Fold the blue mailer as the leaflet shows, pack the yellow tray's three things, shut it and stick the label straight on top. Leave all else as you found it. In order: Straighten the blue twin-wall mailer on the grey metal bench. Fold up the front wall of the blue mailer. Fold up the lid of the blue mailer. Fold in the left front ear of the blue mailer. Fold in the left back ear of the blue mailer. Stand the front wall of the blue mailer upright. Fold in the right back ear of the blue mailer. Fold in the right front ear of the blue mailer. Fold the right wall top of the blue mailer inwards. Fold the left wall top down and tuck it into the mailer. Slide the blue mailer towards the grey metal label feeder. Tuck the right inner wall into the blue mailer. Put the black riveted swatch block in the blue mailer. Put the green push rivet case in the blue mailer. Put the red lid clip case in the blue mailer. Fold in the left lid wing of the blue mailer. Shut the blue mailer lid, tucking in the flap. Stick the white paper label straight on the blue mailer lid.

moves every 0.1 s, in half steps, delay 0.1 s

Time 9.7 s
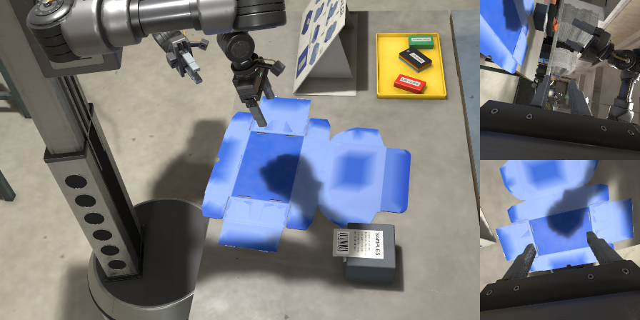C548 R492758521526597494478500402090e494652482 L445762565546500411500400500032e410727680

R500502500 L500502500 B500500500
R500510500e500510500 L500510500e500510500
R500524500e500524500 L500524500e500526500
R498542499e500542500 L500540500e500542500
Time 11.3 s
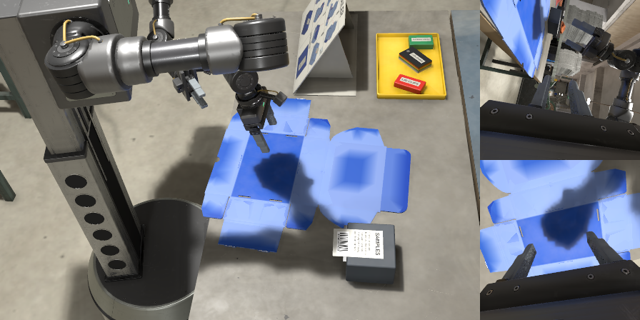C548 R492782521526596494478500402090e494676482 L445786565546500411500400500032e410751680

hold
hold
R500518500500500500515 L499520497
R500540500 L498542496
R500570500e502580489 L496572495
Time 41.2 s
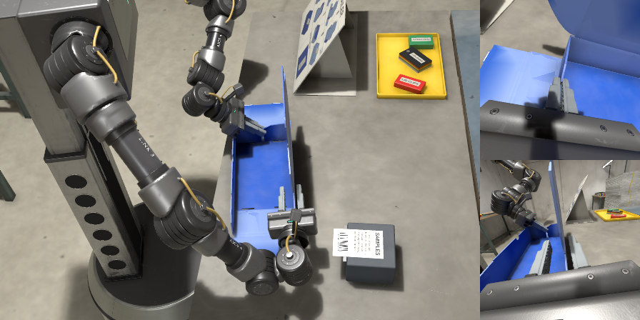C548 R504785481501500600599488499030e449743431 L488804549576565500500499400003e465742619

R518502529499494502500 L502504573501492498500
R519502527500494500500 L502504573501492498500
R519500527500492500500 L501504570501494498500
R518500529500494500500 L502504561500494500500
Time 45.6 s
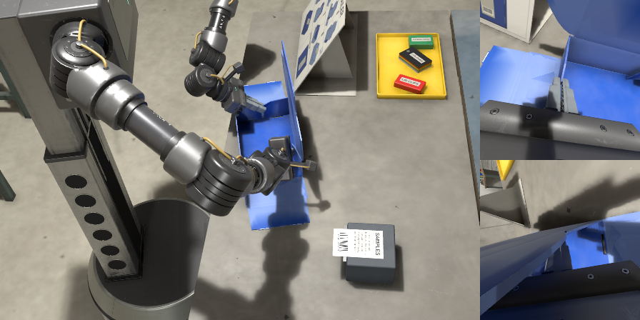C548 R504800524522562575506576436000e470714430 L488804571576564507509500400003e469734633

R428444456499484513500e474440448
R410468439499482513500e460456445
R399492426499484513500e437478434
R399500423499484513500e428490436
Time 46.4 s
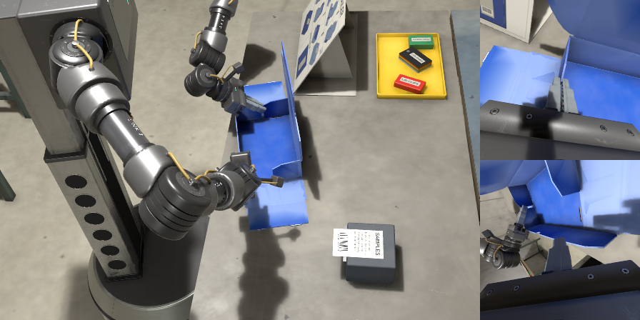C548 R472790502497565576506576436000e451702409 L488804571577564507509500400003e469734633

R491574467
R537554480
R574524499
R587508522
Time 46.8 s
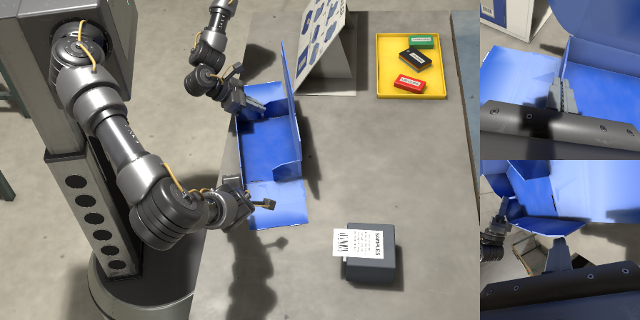C548 R469802494493564576506577436000e449707409 L488804571577564507509500400003e469734633

R580502550
R560500572
R531500587e552516550
R503498596
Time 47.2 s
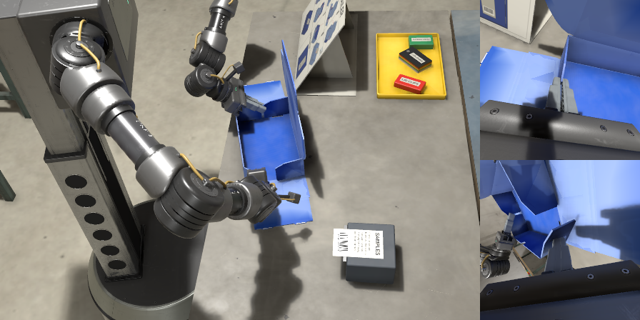C548 R483803502493564576505576436000e458710417 L488804571576564507509500400003e469735633

R475498587
R455500571
R450500547
R455500530
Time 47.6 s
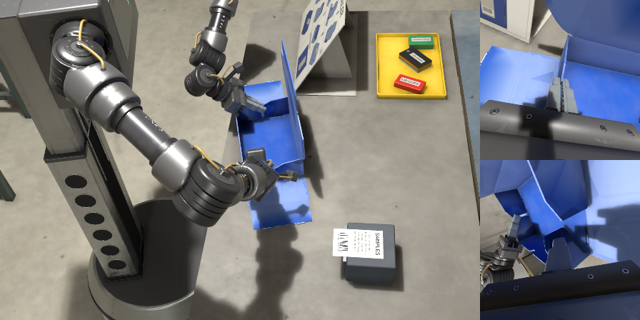C548 R480803518493565576506576436000e464714424 L488804571576564507509500400003e469734633

R472500516
L502504501
hold
hold
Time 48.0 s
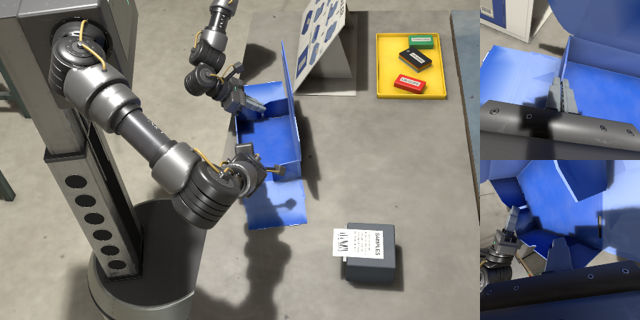C548 R474803522494565576506576436000e464716424 L488804571576564506508500400003e469734633

R510482499501502498500
R523460497500506496500
R538436485501510491500
R545432470501512491500
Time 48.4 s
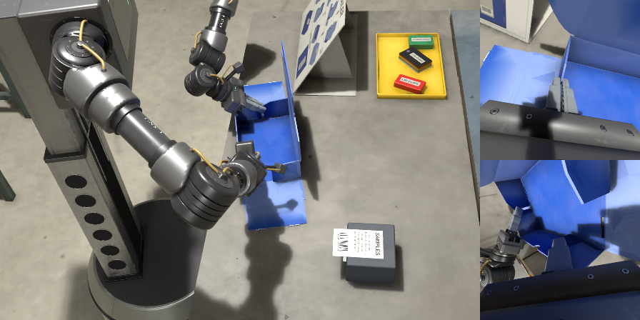C548 R476799522496564576506576436000e463714423 L488804571576564506508500400003e469734633

R544450440503512490500
R535474414504510493500e450462446
R531492393504510493500e443468447
R531496389504510493500
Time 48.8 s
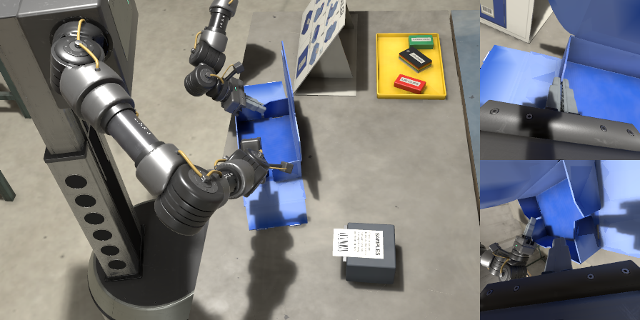C548 R483790512505563577505577436000e456706414 L488804571576564506508500400003e469734633

R527500389504508493500 L502504504497500501500
R526504390503508495500 L502504504494500499500
R521520395502506497500 L501504505491500499500
R516540401 L502504504491500499500
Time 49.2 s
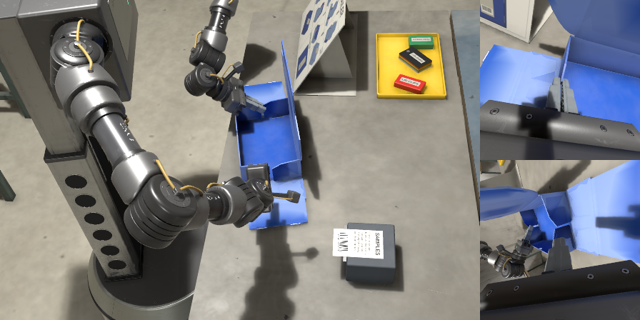C548 R489789490513561578505578438000e445702405 L488804571577564505509498400003e470733633

R512556403 L501504505491500499500
R510562411 L502504504493500500500
R506574437
R503578471e525544526
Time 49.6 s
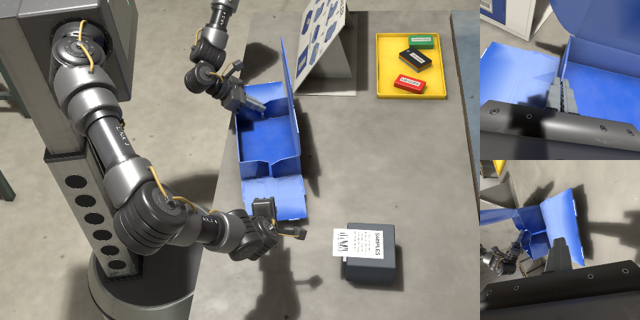C548 R492798471514560578505579438000e442704404 L488804572577564502508493401003e472731633

R500560516
R498534543
R496512551 L501504503
R497500542501500498500
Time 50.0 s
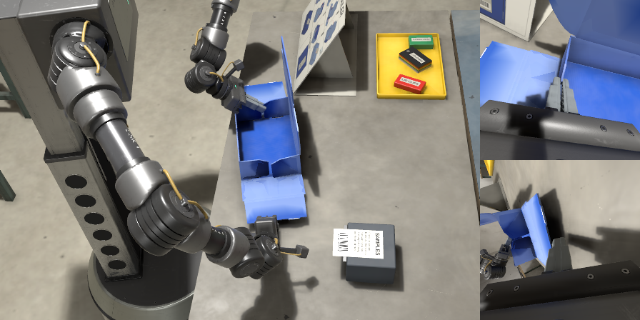C548 R492810471514560579505579439000e446711408 L488804572577564501508492401003e472730633

R498476531507500500500
R499452530515500502500
R498424547524500502500 L501504498502498501500
R494414570529500503540 L501504498503500502500
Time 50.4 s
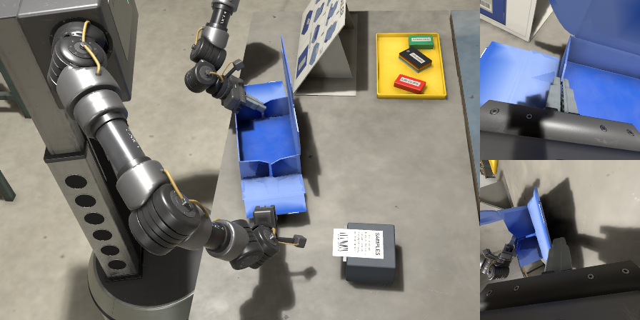C548 R491806477514557581504581442000e446711408 L488804572577564502508493401003e472730633

R493434588531500502540 L501504498506500501500
R492464602533498503540 L500504496505498503500
R493500600533500503539 L500504496505498503500
R495518589531500502500 L500504496503498502500
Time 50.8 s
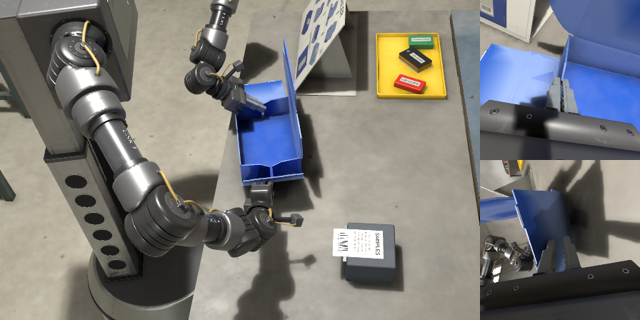C548 R490794492513541590503591458022e445713408 L488804572577564504508497400003e470732633

R494522575 L500504496503500502500
R496512560503500499500e522522526 L502504497502500501500
R500502544485502498500
R501500531471502497500
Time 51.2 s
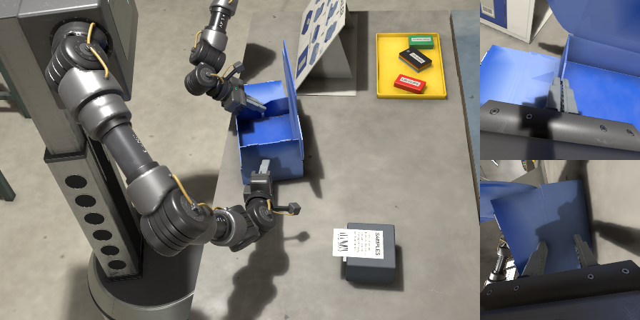C548 R489797507513528595502596471047e448723415 L488804572576564506508500400003e469734633

R501498522464502495500
R501498519459502495500
R503496515457502494500
R503498511456504496500
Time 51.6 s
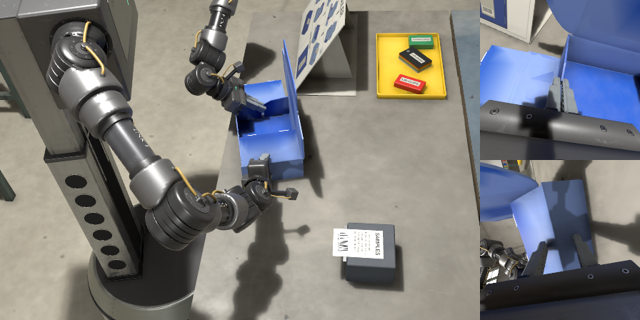C548 R489796511516547587504588452046e452717415 L488804572576564506508500400002e469734634

R502504508456504496500
R502508508459502495500
R505510507459502495500
R505510507459502495500
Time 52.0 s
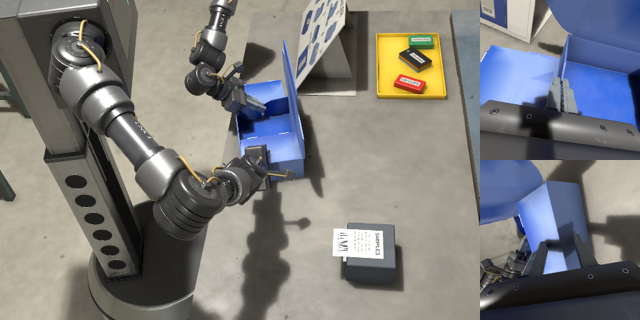C548 R489796512520568571505572430047e457711416 L488804572576564506508500400002e469734634

R506510506459502495500e556478546
R504510505459502495500
R505512503459502495500
R504514500457502494500
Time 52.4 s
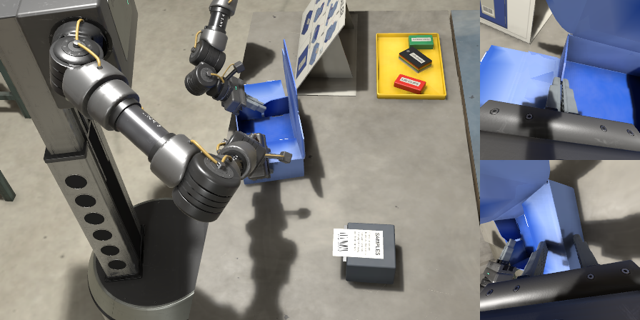C548 R490797514523582552507552415047e467707423 L488804572576564506508500400002e469734634

R506520501457500494500
R506522501457500494500
R507520500457500494500
R508516498458502492500
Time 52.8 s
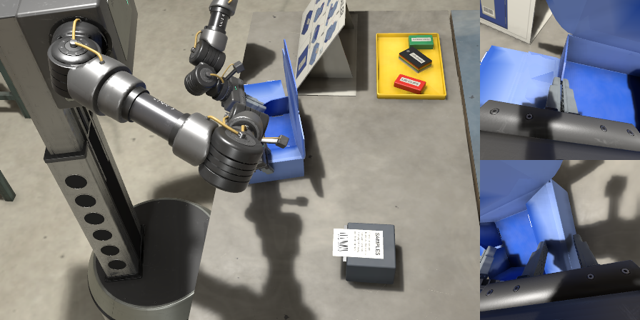C548 R490799514527592529508528404047e478704438 L488804572577564506508500400003e469734633

R506518497460502493500e556490631
R506522497462502494500e544498632
R505536496466500494500e531510615
R505544496474500497460
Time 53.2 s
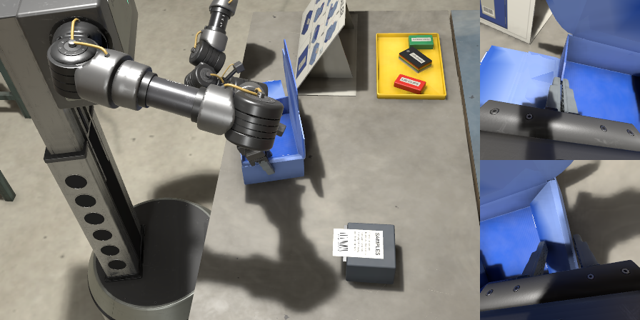C548 R491802515531595506508504400047e489703461 L488804572576564506509500400002e469734633

R503538490485500498460
R503522486496500500460
R502514489504500500490
R501512494506502501490
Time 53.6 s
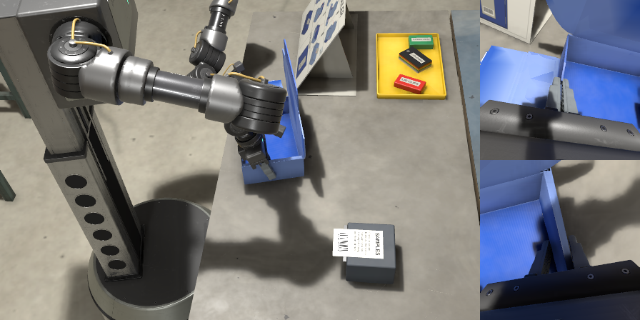C548 R491808512533594495508492401025e490706470 L488804572576564506508500400002e469734633

R501514498504502500494
R502516492500502500495
R503506490500502500475
R502502492500502500488
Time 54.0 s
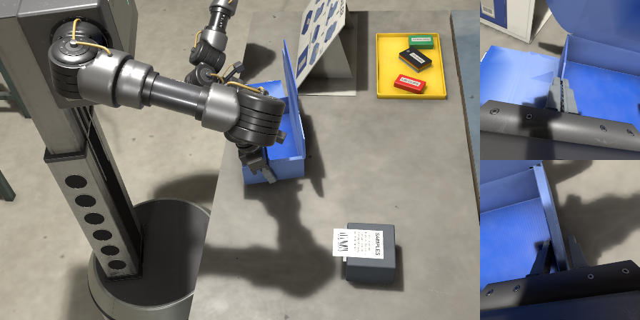C548 R492810511533595499508496400029e489707464 L488804572576564506509500400003e469734633

hold
R501500498 L501504498
hold
R503500499499500497500
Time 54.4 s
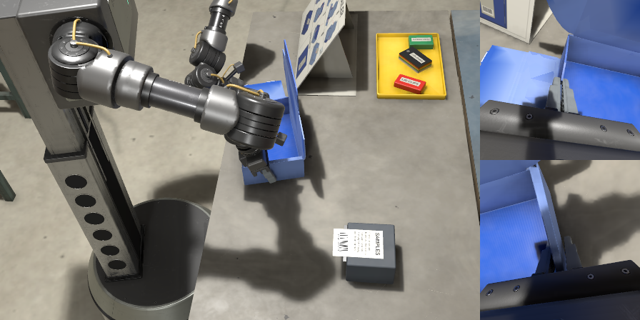C548 R492810510532595500508497400017e488707463 L488804572576564507509500400002e469734633

R509492501498500487500
R516486500498498476483e499512513
R518486501494498474500e500518523
R516492500493498480500
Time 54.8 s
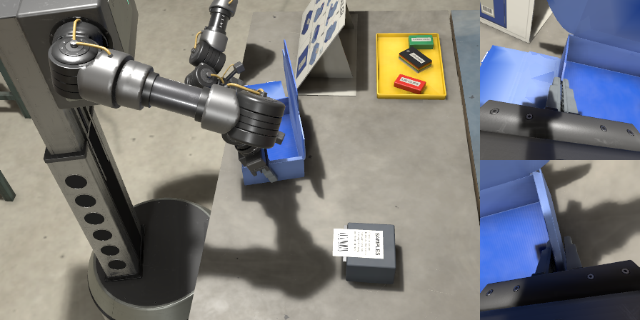C548 R493809510539592499508495400017e488708464 L488804571576564507509500400002e469734633

R516494500491500483500
R518500497489502482500
R516504496488504484500
R515508495488506489497
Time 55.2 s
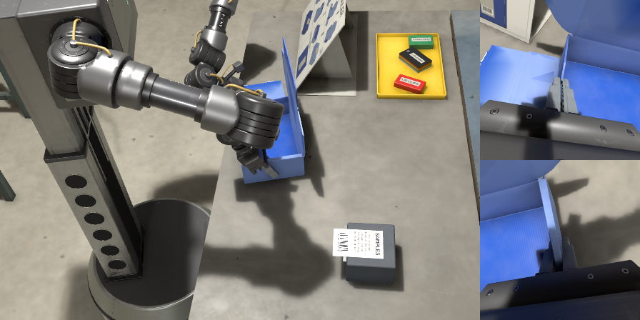C548 R494806511547588500510494401009e488709465 L488803572577564505508498400002e470733633

R512516495490506490500
R512524495492506491500e495536525
R512530495493506492508e489544512 L501506498
R510532494493506492511e488546509
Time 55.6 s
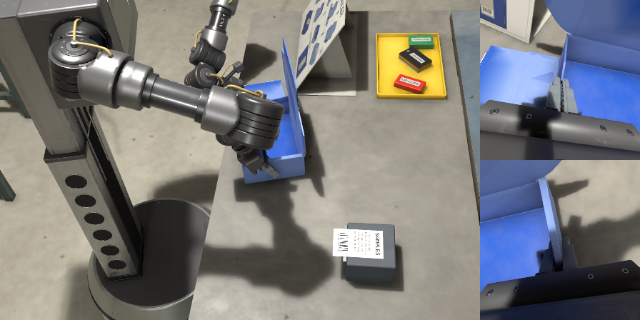C548 R495807511548588501511495401010e488710464 L488803572577564506508499400003e470733633

R512526495
R509526496494504490500
R510526494492504491500
R510530494490504490500
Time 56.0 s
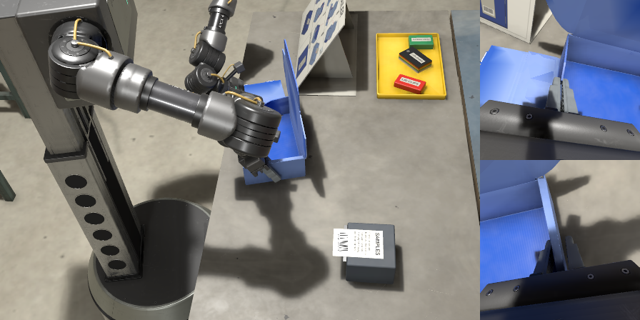C548 R495809511548588499510493401021e487713463 L488804572576564507509500400003e469735634

R511532493486506488500
R509534492486506488500
hold
hold
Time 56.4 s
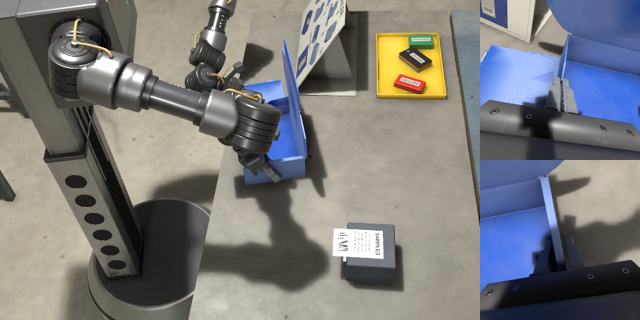C548 R495809511548588495512488401022e487714466 L488804572576565507509500400002e468735634

hold
R512532491494510487500
hold
R511532493
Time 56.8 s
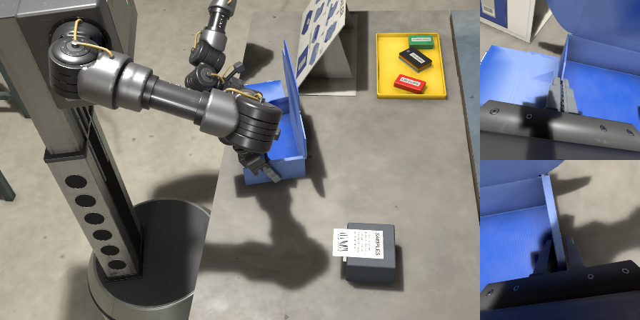C548 R495809511547588495512487402022e487714467 L488804572576565507509500400002e468735634

hold
hold
R507522492502510492497
R503512495508510498500
R500502496513510501500
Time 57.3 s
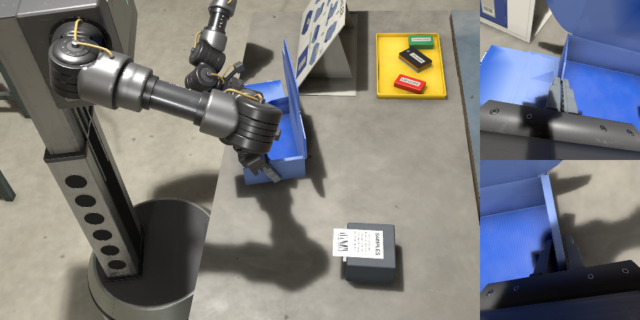C548 R494810511546589496511489401020e487714466 L488804572576565507509500400002e468735634

R498494496514508503500
R488496498511504513500
R480502498505502524500
R474508497500502532500
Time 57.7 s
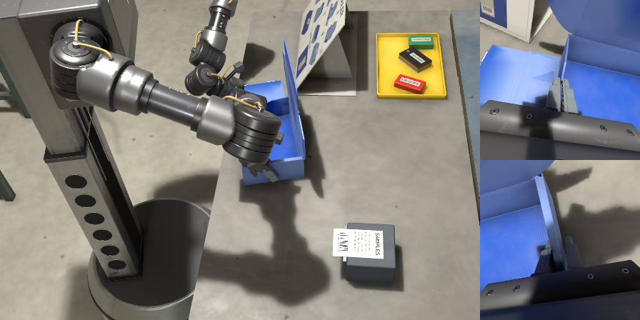C548 R493809510538592502508498400019e486712459 L488804572576565506509500400002e469735634

R473510498499502534500
R482508499500500523500
hold
hold
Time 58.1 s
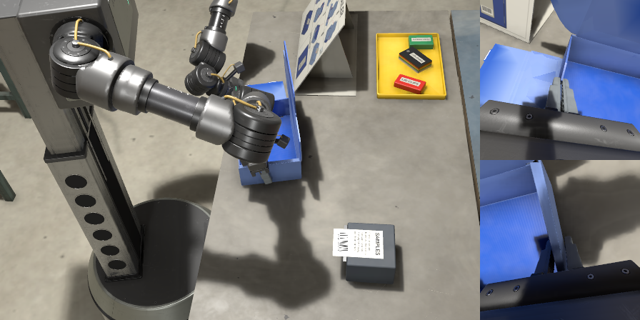C548 R488810510521598502508500400019e486710457 L488804571576565506508500400002e469735634

R500500500500500500481
L502504501
hold
hold
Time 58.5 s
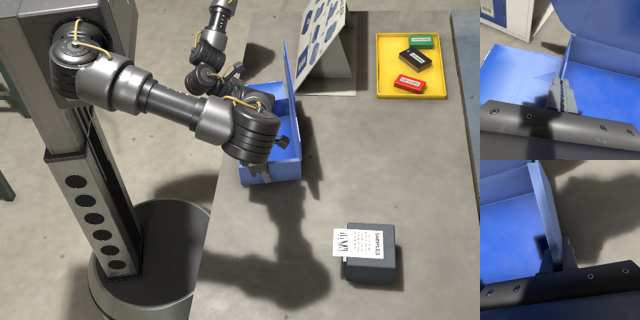C548 R488810510521598501508500400009e486710457 L488804572576565506508500400002e469735634

hold
hold
L502504501501500498518
hold
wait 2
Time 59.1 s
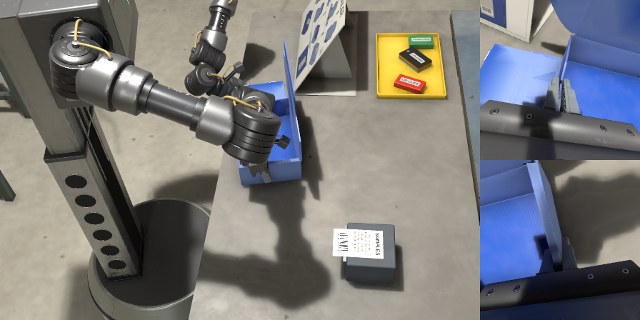C548 R488810510521598501507500400008e486710457 L488804572576565506508500400014e469735634

hold
L503502499
L497490498498500499500
L488472498493500500500
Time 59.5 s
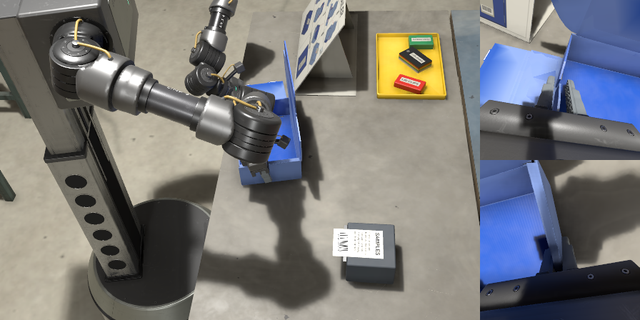C548 R489810510521598501507500400008e486710457 L488804572576565506508500400020e469735634

L486464497492500502500e502490517
R500500500500500500500 L489476498e491506525
L496492500e479522525
Le476526521
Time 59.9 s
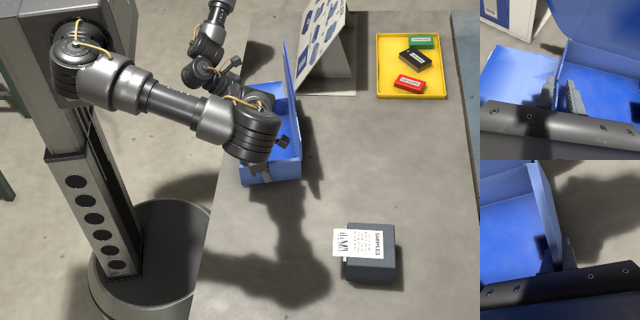C548 R488810510521598501508500400008e486710457 L485799571575566504508496400020e468734637

Le473528519
Le470532515
Le471532511
Le470532508
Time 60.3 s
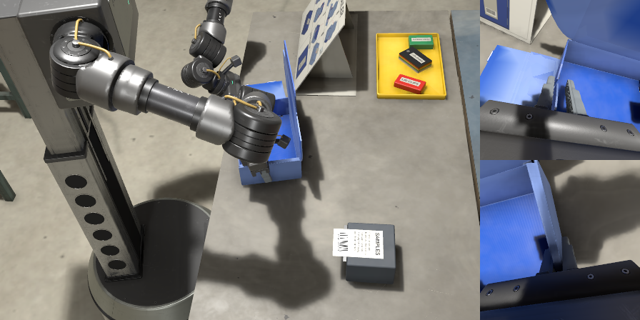C548 R489810510521598501508500400008e486710457 L486799571575566504508496400020e463739641

Le470534504
L495490504496502502480e466532515
L482464511486504508500e455526550
L477450528472506516500e442510593
